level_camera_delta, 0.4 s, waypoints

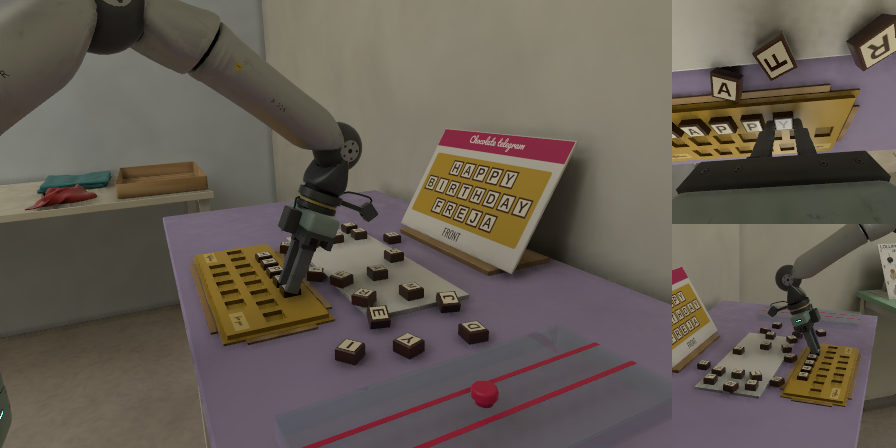R -85 291 703, -37 91 -15, 38 0 -93, 27. Camera 322, -1 27 96, 100 4 0

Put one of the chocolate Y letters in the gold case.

R500500500500500500515
